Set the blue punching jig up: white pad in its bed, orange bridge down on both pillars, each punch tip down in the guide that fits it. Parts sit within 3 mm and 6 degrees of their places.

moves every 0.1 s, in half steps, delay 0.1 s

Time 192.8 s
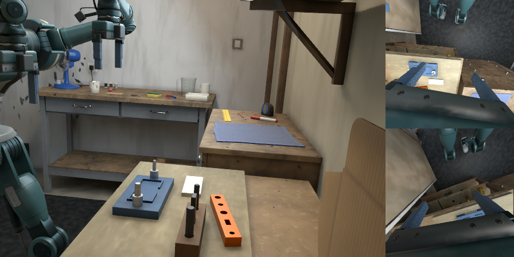C515 R399542449500600500526500597110e353453401 L443522503500600500526500596110e438482577

hold
B501500503
B503501511
B506501522
B509502533
B512503543
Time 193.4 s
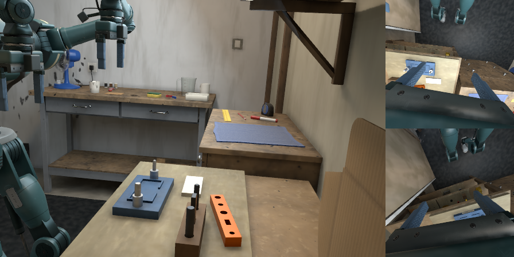C515 R405542452500600500520500598110e362453401 L445522509500600500521500598110e436482582

B515504552
B517505560
B519505567
B520506573
B521506577
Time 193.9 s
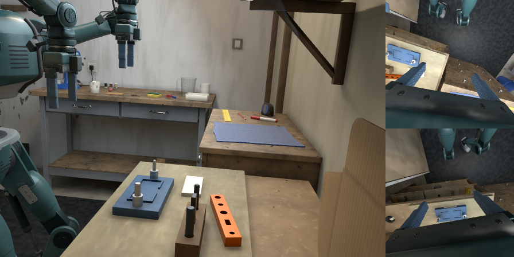C515 R424542467500600500500500600110e388453407 L452522531500600500501500600110e430482599

B522506580
B522506581
B522507580
B522506577
B521506573
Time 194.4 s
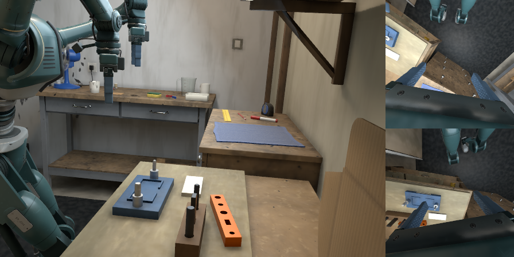C515 R447542498500600500468500595110e435453433 L453522568500600500469500595110e409482626

B519505569
B517505562
B515504554
B512503545
B510502536
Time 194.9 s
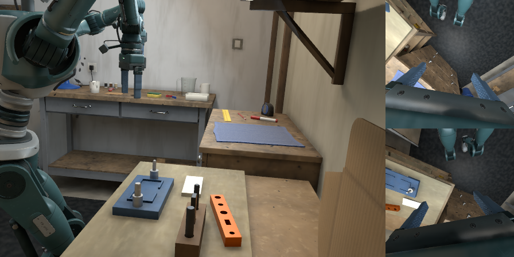C515 R456542523500600500448500586110e459453456 L447522592500600500449500586110e391482639

B507502525
B504501514
hold
hold
hold
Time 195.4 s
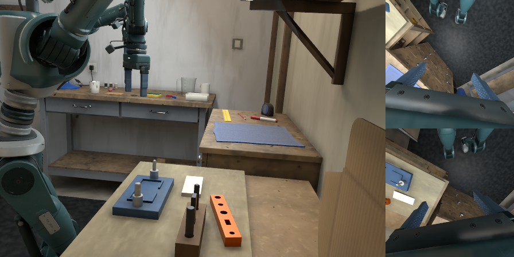C515 R458542529500600500444500583110e464453462 L445522597500600500444500583110e387482642

hold
hold
R517512483500520500460e514522477
R533524463500542500500e525548452
R549536447500562500500e522560437
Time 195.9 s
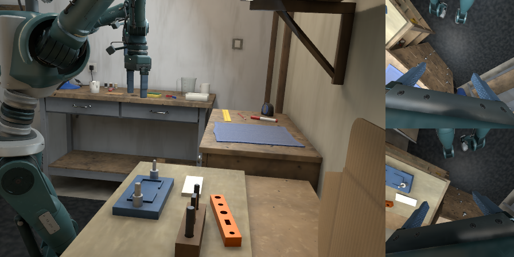C515 R461544525500600500457500590097e466458457 L445522597500600500444500583110e387482642

R557542438500574500500
R561544434499578499500
R563544433499578499500
R563546433499578499500
R564548434499578499500
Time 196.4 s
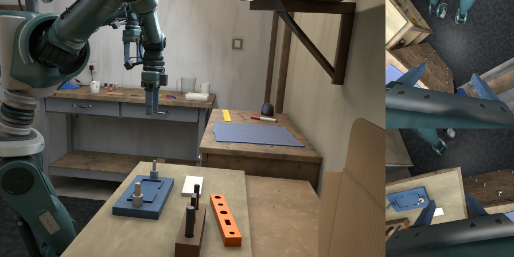C515 R476555510500600501519499598070e467468444 L445522597500600500444500583110e387482642

R564550434499578499500
R563552433499580499500
R563554433499580499500
R564554434499578499500
R564558434499578499500
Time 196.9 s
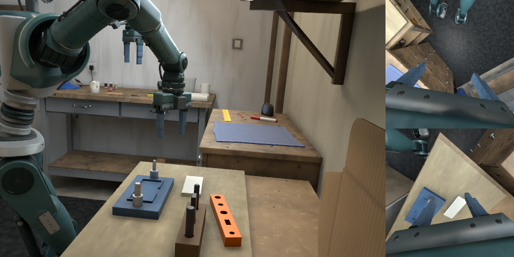C515 R494570491500600501584500555070e464480432 L445522597500600500444500583110e387482642

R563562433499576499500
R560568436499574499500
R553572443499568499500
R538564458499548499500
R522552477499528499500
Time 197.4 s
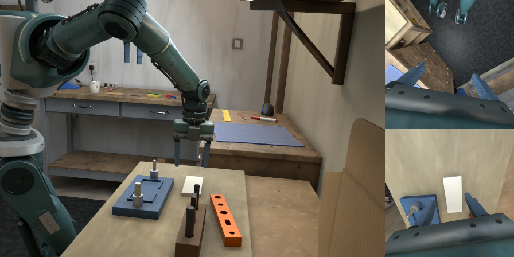C515 R509588476499600500600501495070e468489431 L445522597500600500444500583110e387482642

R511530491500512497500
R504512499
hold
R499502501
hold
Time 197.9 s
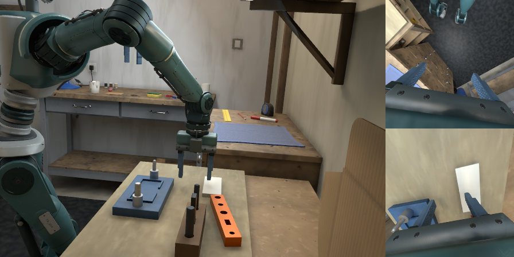C515 R510592475500600500599500490070e469491432 L445522597500600500444500583110e387482642

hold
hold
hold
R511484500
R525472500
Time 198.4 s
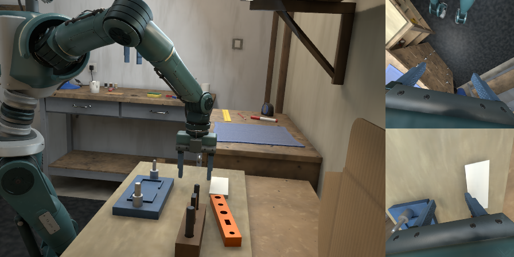C515 R511591475500600500599500490070e469491432 L445522597500600500444500583110e387482642

R551482499500502500500
R568506496
R558532498
R535544501499500499500
R514542500
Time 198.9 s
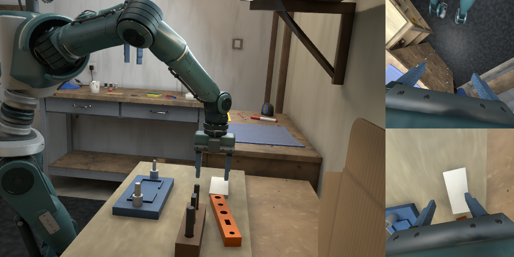C515 R523593475499600500599501489070e475491439 L445522597500600500445500583110e387482642

R504532499
R500518500
R496518496500500503460
R496516496500500506460
R493516496500500506460
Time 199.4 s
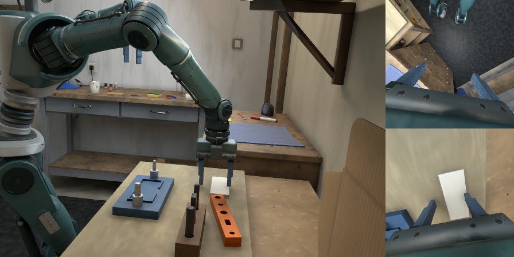C515 R526596476502600500599498489059e478493443 L445522597500600500445500583110e387482642

R489516495500500506460
R490516493497502506460
R493516493497500506460
R496518493497500506467
hold
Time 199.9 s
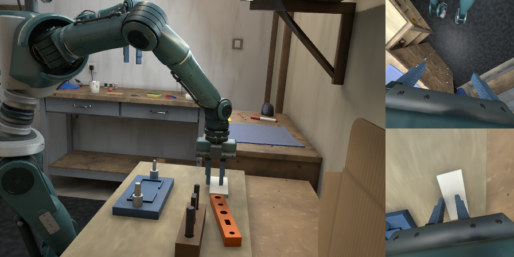C515 R525596476502600500599498489014e478493443 L445522597500600500444500583110e387482642

R496518493
hold
hold
R497518492499500501500
hold
hold
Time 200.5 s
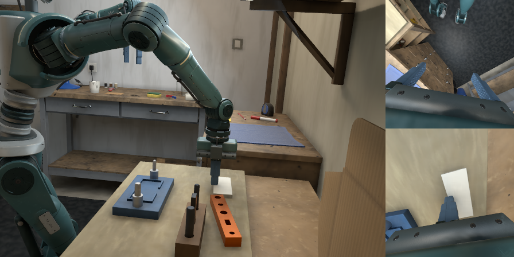C515 R525596476501600501599499489000e478493443 L445522597500600500444500583110e387482642

R497500494
R500482497499500501540
R504470501499500501540
R506470503500500500540
R513480504500500500540
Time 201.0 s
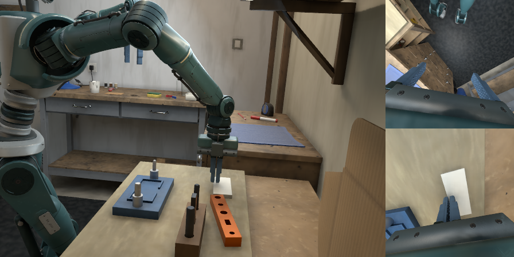C515 R525592476500600500599500489012e476491441 L445522597500600500444500583110e387482642

R520490503500498500540
R521498504500496500540
R520502505500496500535
R516504504
R509504503
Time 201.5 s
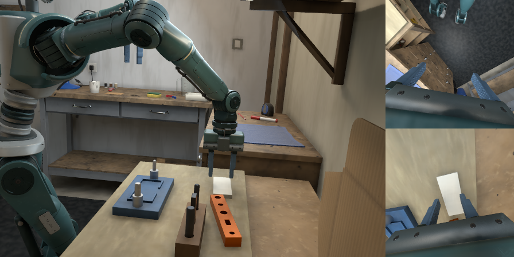C515 R530591477500600500600500491057e478492445 L445522597500600500445500583110e387482642

R503504500
hold
hold
R500516494
R498532490
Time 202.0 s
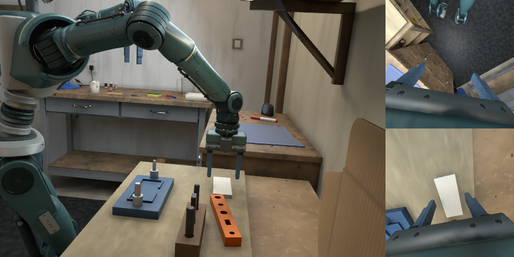C515 R531592477500600500600500491070e479493445 L445522597500600500444500583110e387482642

R500538492500498500500e510510515
R500530497e512500522
R501518499499500499500e509500517
hold
hold
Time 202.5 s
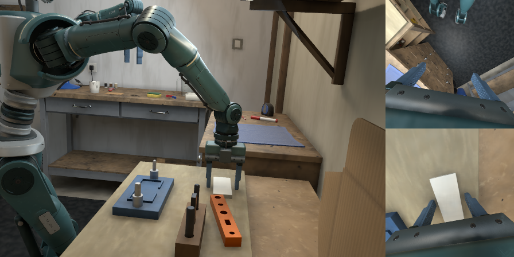C515 R531599475500600500600500492070e481494449 L445522597500600500444500583110e387482642

R500498500500500500460
R497500500500500500460
R497500500500500500460
R500500500500500500460
R501500499500500500460
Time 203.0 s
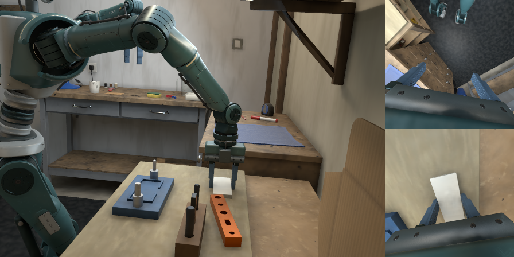C515 R530599475500600500600500491051e481494449 L445522597500600500444500583110e387482642

R500500500500500500490
R500500500500500500490
R500500500500500500490
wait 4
R491474497
R480448492
R464436485499502499500
R449440478497502497500
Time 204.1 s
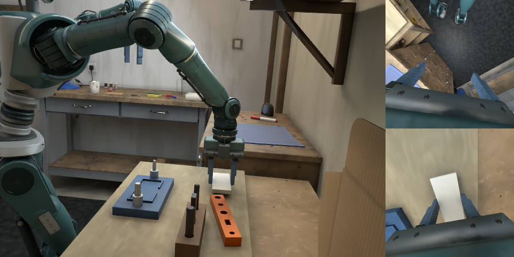C515 R528592474501600500600499491051e476488443 L445522597500600500444500583110e387482642

R439446477497502497500
R435452475497502497500e443460450
R432458473497502497500e444448465
R429462470497502497500e445438480
R426468467497502497500e445434491
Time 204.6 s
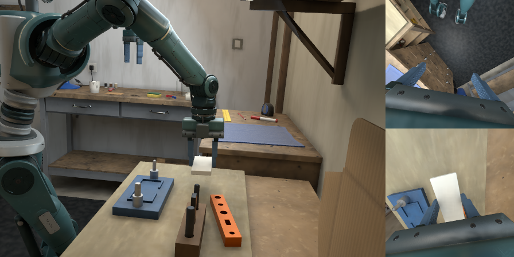C515 R511579468505600498599495490051e461476431 L445522597500600500445500583110e387482642

R423472467499502496500e443430501
R423478467497504494500
R423486467
R423498467497502497500
R426512470496502496500
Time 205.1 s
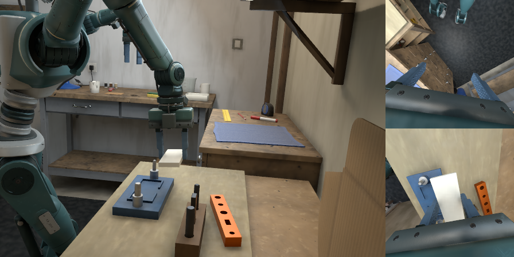C515 R493573460509600495599491488051e449462432 L445522597500600500444500583110e387482642

R439536477
R455556484499500499500
R476560490
R491550497
R499532499
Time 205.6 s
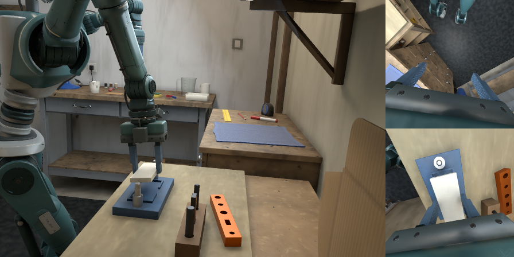C515 R479585454511599494598488488051e451465430 L445522597500600500445500583110e387482642

R500514500
R500504500
R500502500
hold
hold
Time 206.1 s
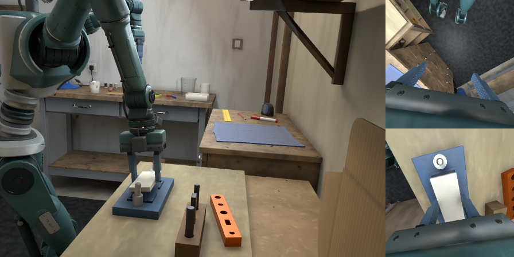C515 R479588454511599493598488488051e451467429 L445522597500600500444500583110e387482642

hold
R503510500497500500500
R506518500494500500500
R503520500
R500514500
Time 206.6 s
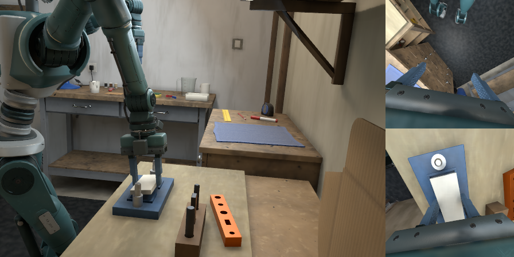C515 R480591454511599491598488488051e453471427 L445522597500600500444500583110e387482642

R496506504
R494502509500500503500
R496506507504500510500
R497510503509500514500
R500510500509500514500
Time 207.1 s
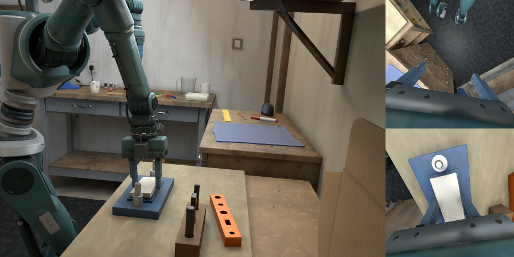C515 R479593455506600495599494487051e455472428 L445522597500600500445500583110e387482642

R501510499506500511500e514504508
R501506499502500507500
R501504499500500503500
hold
hold
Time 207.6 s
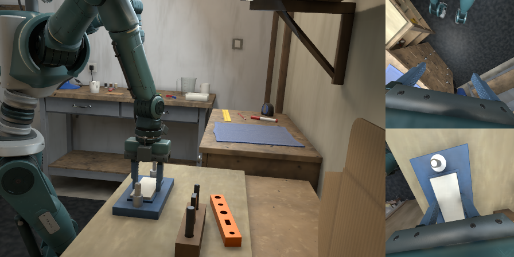C515 R479594455500600499599500487051e456472429 L445522597500600500445500583110e387482642

R501504499497500500513
hold
hold
hold
R499496499
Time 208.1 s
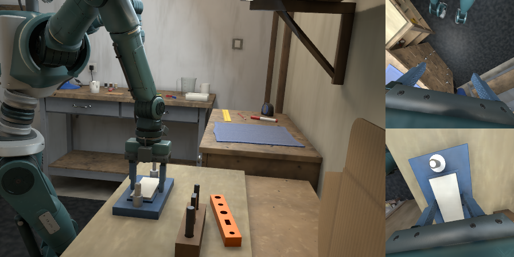C515 R479594455500600498599500487064e456473429 L445522597500600500444500583110e387482642

R501476499
R513454496500500500490
R542448485500494500500
R573456474500490500500
R591472466501488501500
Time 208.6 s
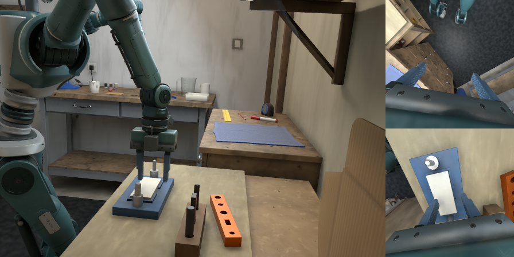C515 R487584452500600497600500491054e452467429 L445522597500600500444500583110e387482642

R600486463503486500500
R603496463503484500500
R604502465500484500500
R603512463500486500500
R597520466500486500500
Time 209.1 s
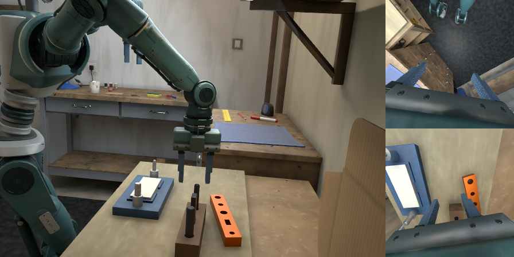C515 R515583442499600500600501504054e456485423 L445522597500600500444500583110e387482642

R572528475500490500500
R545530482499494499500
R521522490
R506512497
hold
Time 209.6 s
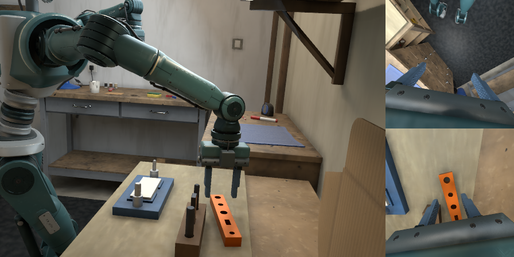C515 R526588438500600500600500509054e459502421 L445522597500600500444500583110e387482642

R500502500
hold
hold
hold
R501522501
R503542503
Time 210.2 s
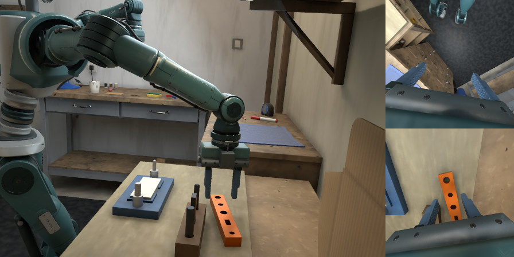C515 R526590438500600500600500509054e459504421 L445522597500600500444500583110e387482642

R501550501
R503538500
R500522500
R500508500
hold
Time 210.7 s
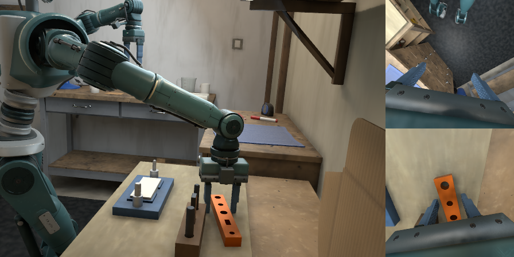C515 R526598438500600500600500509054e459514421 L445522597500600500445500583110e387482642

R500500500500500500460
R500500500500498500460
R500500500500500500460
R500500500500500500460
R500500500500500500466
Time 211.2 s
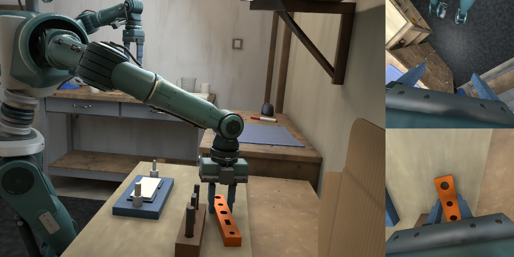C515 R526599438500600500600500509034e459514421 L445522597500600500444500583110e387482642

hold
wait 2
R500472500
R500442500
R503418497
R500410500500502500500
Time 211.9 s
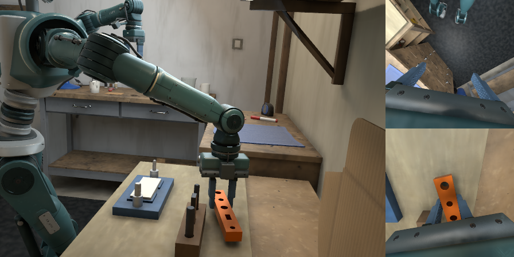C515 R526591438500600500600500509034e459503421 L445522597500600500445500583110e387482642

R496404499500512500500
R490404499499524499500
R479422502499546499500
R466444503499566499500
R460464503500576500500
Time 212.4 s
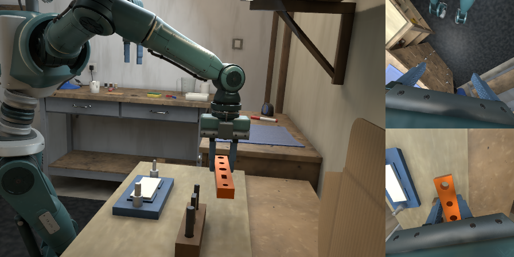C515 R523569439500600501599500484034e455481424 L445522597500600500444500583110e387482642

R460472503500576500500
R460480503499576499500
R463484503499578499500
R462490505499578501500
R460492503499576501500
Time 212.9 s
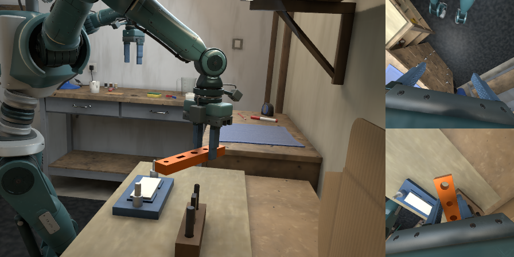C515 R512564440501600501564500423034e449467428 L445522597500600500444500583110e387482642

R460494503499576499500
R460496503499576499500
R460498503500578500500
R462500505500578500500
R462500505500576500500
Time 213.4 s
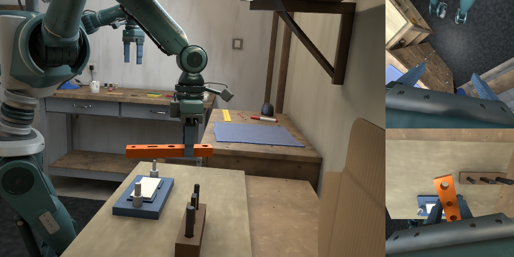C515 R502564441501600500497500400034e446457435 L445522597500600500444500583110e387482642

R460502503500576500500e502468541
R460504503500576500500
R460506503500576500500e499482524
R462508505501576501500e499486518
R462510505501576501500e506486525
